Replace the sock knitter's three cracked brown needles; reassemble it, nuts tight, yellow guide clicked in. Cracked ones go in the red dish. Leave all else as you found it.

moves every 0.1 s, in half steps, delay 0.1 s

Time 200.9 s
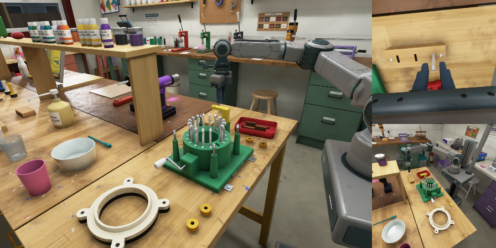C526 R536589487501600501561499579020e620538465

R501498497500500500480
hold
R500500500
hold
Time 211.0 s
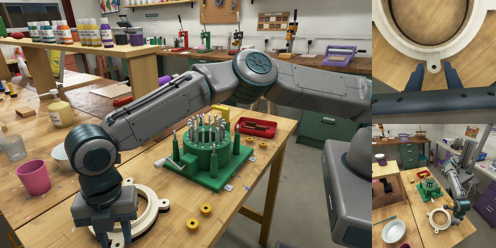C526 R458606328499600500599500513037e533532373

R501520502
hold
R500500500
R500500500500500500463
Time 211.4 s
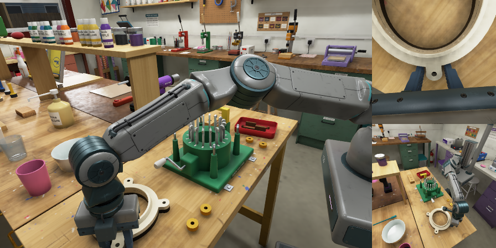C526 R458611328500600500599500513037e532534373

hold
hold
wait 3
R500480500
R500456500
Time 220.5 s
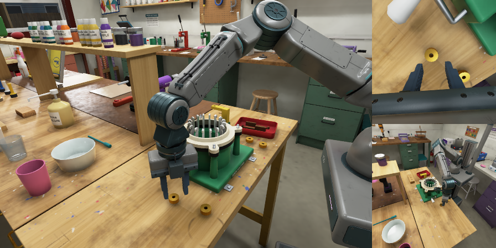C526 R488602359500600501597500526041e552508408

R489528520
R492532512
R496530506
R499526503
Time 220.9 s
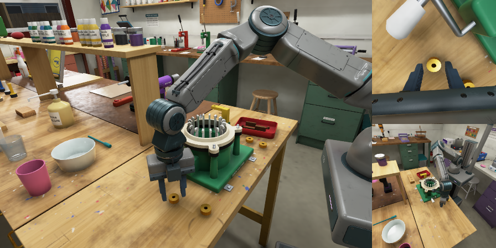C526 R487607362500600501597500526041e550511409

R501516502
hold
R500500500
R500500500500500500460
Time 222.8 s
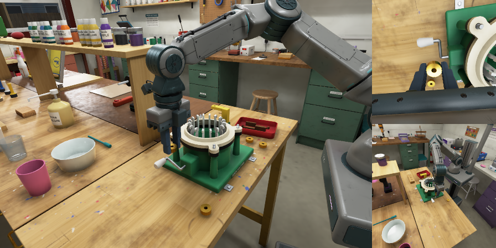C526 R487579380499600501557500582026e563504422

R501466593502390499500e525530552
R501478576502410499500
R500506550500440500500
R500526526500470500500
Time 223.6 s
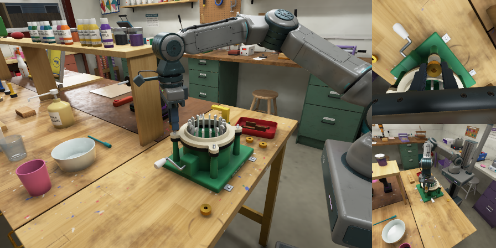C526 R487575402500600500471500596026e569512435

R500502500
R500506500
R500510500
R500512500
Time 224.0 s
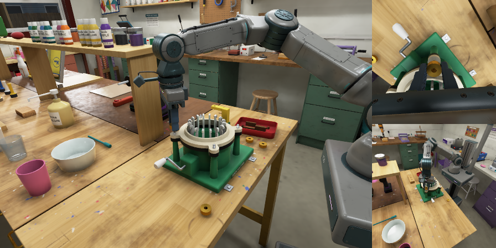C526 R487576402500600500471500596026e569513435

R499512498
R500512500
R500508500
hold
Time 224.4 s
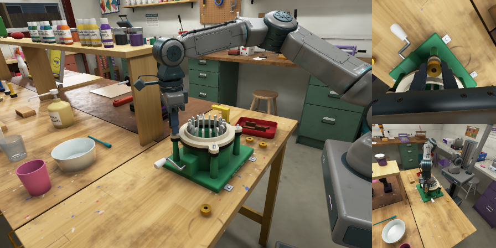C526 R487579402500600500471500596026e569513435

hold
R500500500500548500500
R500502500500596500500e503478486
R500502500500624500500
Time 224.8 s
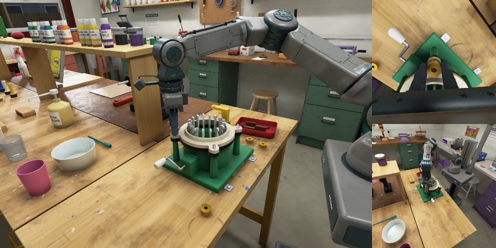C526 R487579402500600500491500600026e569513435

R500502500500624500500
R500502500500624500500e501468478
R500502500500624500500
R500502500500624500500
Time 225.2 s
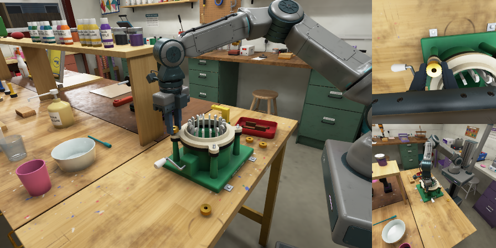C526 R487579402500600501562500579026e569506430

R500502500500624500500e501470471
R500502500500624500500
R500502500500624500500
R500502500500626500500
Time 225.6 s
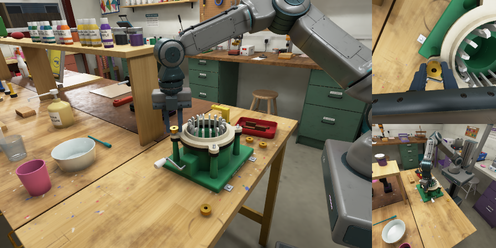C526 R487579402500600501600500493026e570500425

R500502500500626500500e499476468
R500502500500624500500
R500502500500624500500
R500502500500624500500
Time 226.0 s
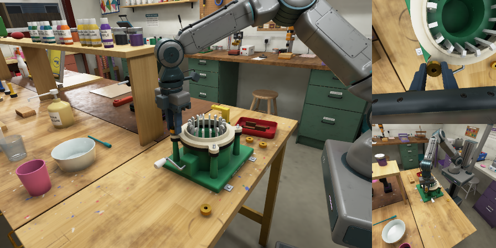C526 R487579402500600501559501419026e570494418

R500502500500624500500e497482469
R500502500500624500500
R500502500500624500500
R500502500500624500500
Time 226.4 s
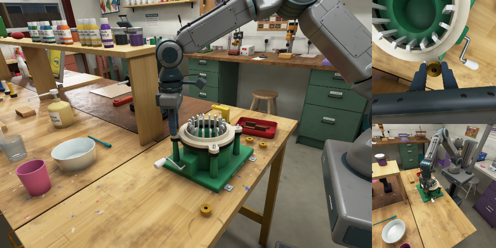C526 R487579402500600501477501403026e569490411

R500502500500624500500
R499502498500624500500e495490469
R499502498500624500500
R499502498500624500500
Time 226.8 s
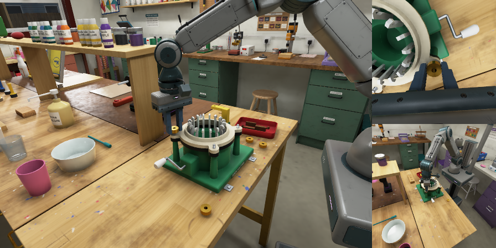C526 R487579402500600500411500455026e568487403

R500502500500624500500
R500502500500626500500
R500502500500618500500e493494475
R500502500500576500500
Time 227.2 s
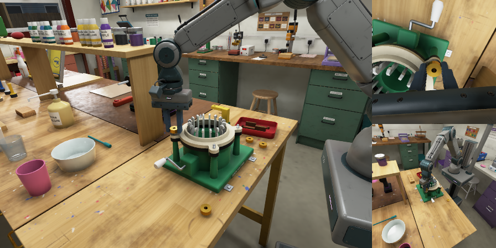C526 R487579402500600500408500539026e567485396

R500502500500530500500
hold
R500502500500500500500
hold
R500502500500500500510
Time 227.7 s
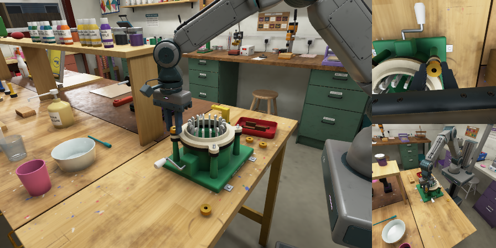C526 R487579402500600500420500559026e567485394

hold
hold
hold
R500500500500474500500
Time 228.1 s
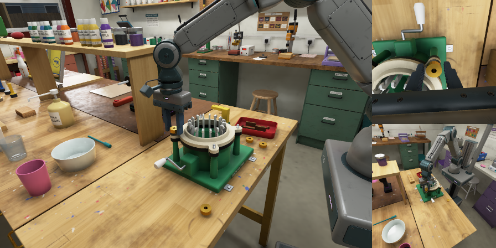C526 R487579402500600500420500560036e567485394

R500500500500430500500
R500500500500396500500
R500500500500382500500
R500500500500382500500e505510537
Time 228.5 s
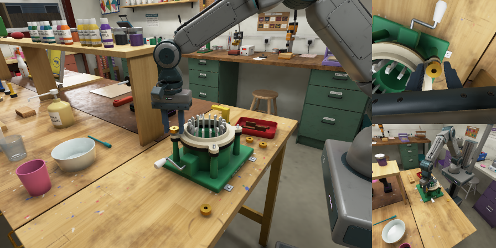C526 R487579402500600500401500513036e567485397

R500500500500382500500
R501500502500382500500
R500498500500380500500
R500498500500380500500
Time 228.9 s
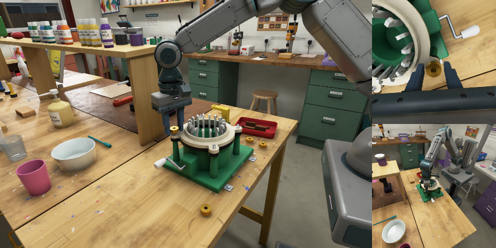C526 R487579402500600501423500436036e568487404

R501500502499382498500e503518538
R501500502499382498500
R500500500500382500500
R499500498500382500500
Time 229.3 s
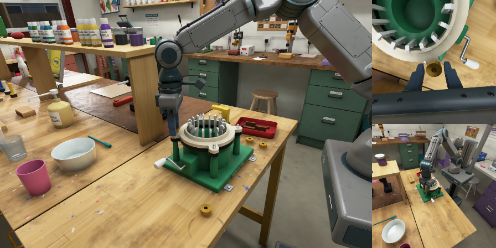C526 R487579402500600501496501400036e569490411

R502500499500382500500e503522536
R501500502500382500500
R501500502500380500500
R499500498500380500500
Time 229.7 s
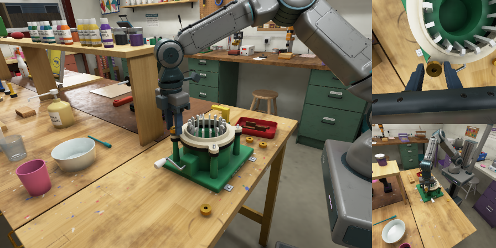C526 R487579402500600501571501429036e570494418

R499500498500382500500e500528535
R500500500500382500500
R501500502500382500500
R500500500500382500500
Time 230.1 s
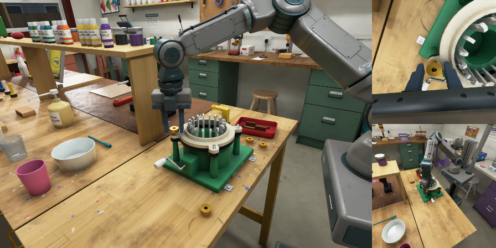C526 R487579402500600501600500504036e570499424

R500500500500382500500e498534531
R500500500500396500500
R501500502500424500500
R500498500500454500464
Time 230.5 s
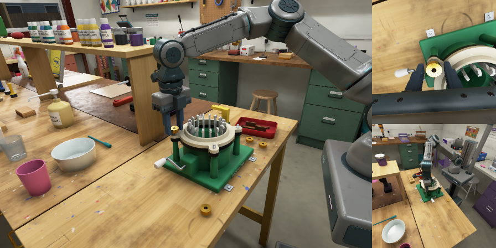C526 R487579402500600501569500572036e569505430

hold
hold
hold
R500502500500526500500
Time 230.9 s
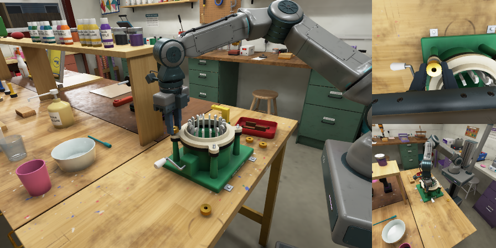C526 R487579402500600501559499581026e569507431

R500502500500572500500
R500502500500608500500e501474478
R500502500500620500500
R500502500500622500500
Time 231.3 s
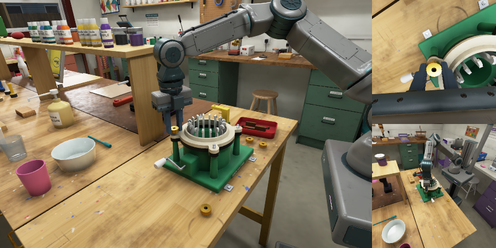C526 R487579402500600501591500540026e570503428

R500502500500624500500e500472470
R500502500500624500500
R500502500500622500500
R500502500500622500500
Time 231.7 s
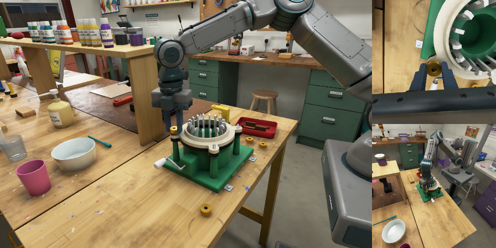C526 R487579402500600501590500457026e570498422

R500502500500622500500e498478470
R500502500500624500500
R500502500500624500500
R500502500500622500500
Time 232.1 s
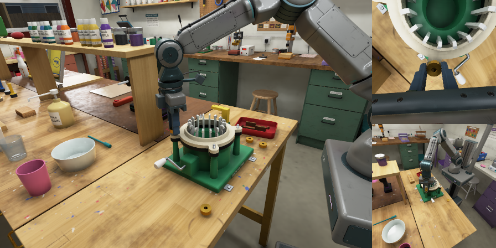C526 R487579402500600501537501407026e569492415

R500502500500622500500e497484469
R500502500500622500500
R500502500500624500500
R500502500500624500500
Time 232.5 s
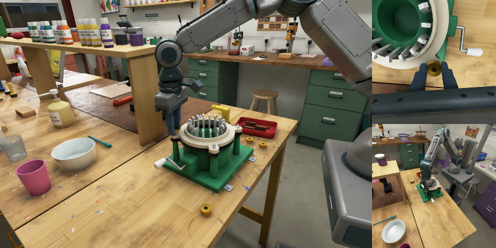C526 R487579402500600500445500416026e569489408

R500502500500622500500e497490469
R500502500500622500500
R500502500500622500500
R500502500500624500500
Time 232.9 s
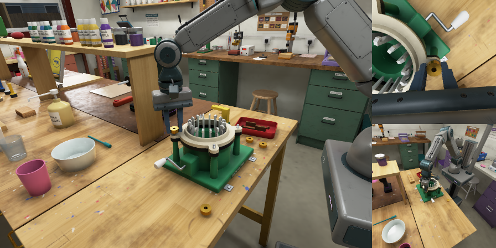C526 R487579402500600500403500476026e568486401

R500502500500622500500e494494472
R500502500500598500500
R500502500500552500500
hold
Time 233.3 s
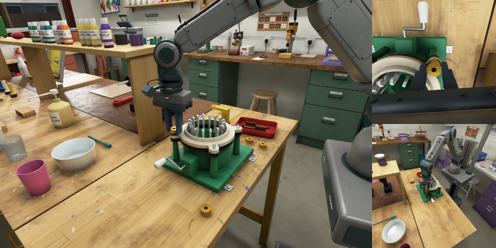C526 R487579402499600500416499554026e567485395

hold
R500502500500500500510
hold
hold
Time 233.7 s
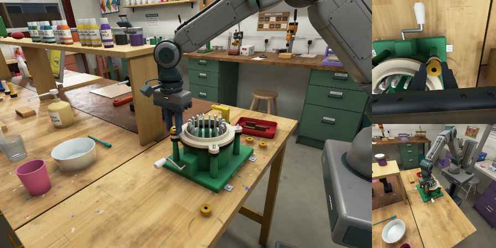C526 R487579402499600500420499560036e567485394

R500500500500498500500
R500498500500490500500
R500498500500452500500
R500500500500412500500
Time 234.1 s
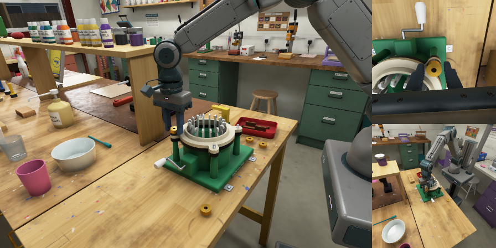C526 R487579402499600500419499558036e567485395

R501500502500388500500
R500500500500382500500
R500500500500380500500e505510537
R500500500500380500500
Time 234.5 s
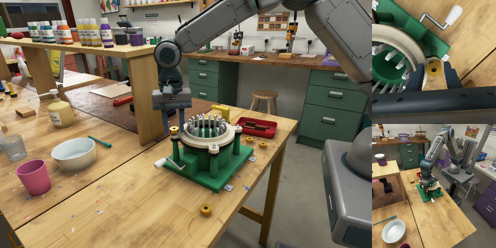C526 R487579402500600500402500482036e568486399

R501500502500382500500
R500500500500382500500
R499500498500382500500e503516536
R500500500500382500500
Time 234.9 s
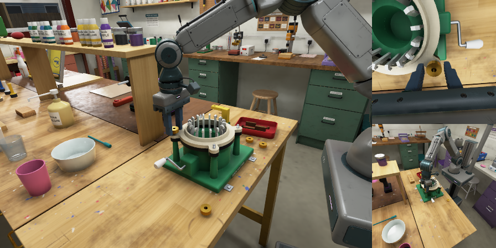C526 R487579402500600500438500421036e569488406

R501500502500382500500
R500500500500380500500
R500500500500380500500e501522537
R500500500500382500500
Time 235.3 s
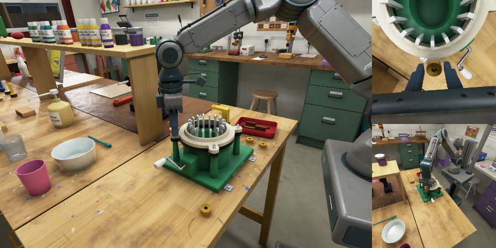C526 R487579402500600500527501404036e569491413

R500500500500382500500
R500500500500382500500e499526533
R500500500500382500500
R501500502500382500500
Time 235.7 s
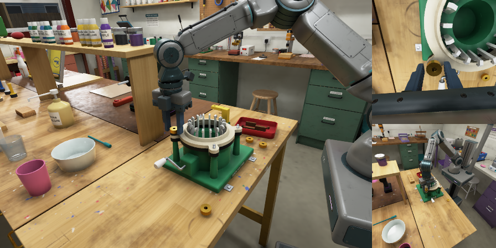C526 R487579402500600501589500454036e570496420

R502500499500382500500e499530533
R499500498500380500500
R500502500500380500500
R500500500500386500500
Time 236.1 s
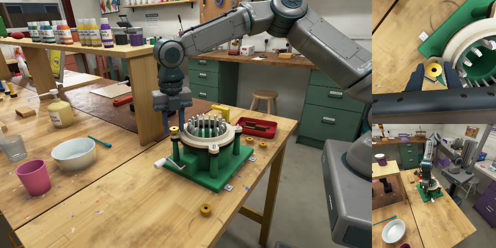C526 R487579402500600500594500535036e569502427

R502500499500410500500e499526522
R500500500500440500464
R500500500500470500500
R500500500
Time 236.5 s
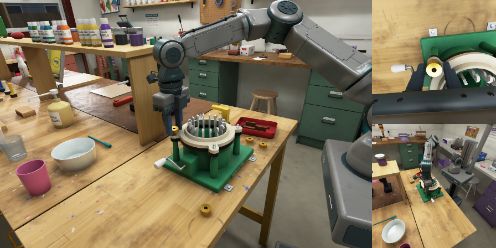C526 R487579402500600501563499578034e569507431

hold
R500500500500508500500
R500500500500548500500
R500500500500592500500
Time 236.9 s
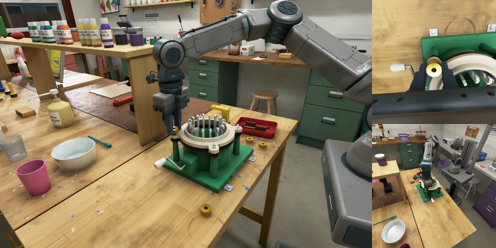C526 R487579402500600501563499578026e569507431

R500500500500618500500e502470475
R500500500500622500500
R500500500500622500500
R500500500500622500500e502472469
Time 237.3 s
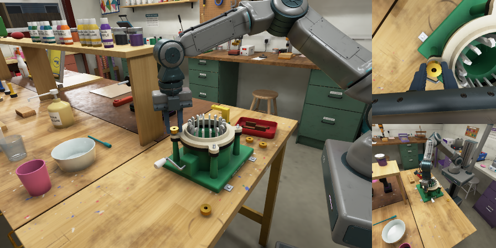C526 R487579402500600500598500520026e569501426

R500500500500622500500
R500500500500624500500
R500500500502624499500e498476466
R500500500502622499500
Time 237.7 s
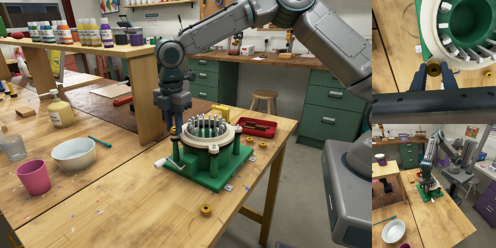C526 R487579402500600500579500439026e570495419

R500500500500622500500
R500500500500624500500
R500500500500624500500e496482467
R500500500500622500500
